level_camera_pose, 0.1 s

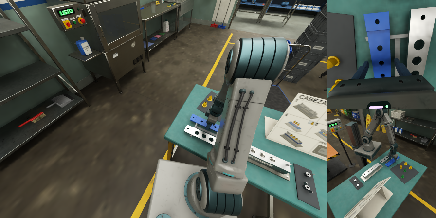R 300 663 410, 0 100 0, -49 0 -87, 75. Base. Camera 689, 0 78 63, 100 0 0
R575666352500600500451500413075 B500500500

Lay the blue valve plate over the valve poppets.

R575666352500600500451500413040
